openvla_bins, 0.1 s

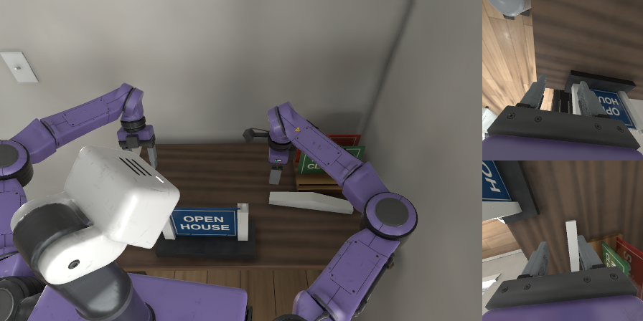R 100 34 968, -3 65 76, 10 -75 65, 55. L -305 12 1005, 5 88 48, 100 -4 -3, 60. Base. Camera 939, -1 -66 -75

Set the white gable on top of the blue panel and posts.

145 132 135 129 125 132 149 128 128 128 128 128 128 163 128 128 128
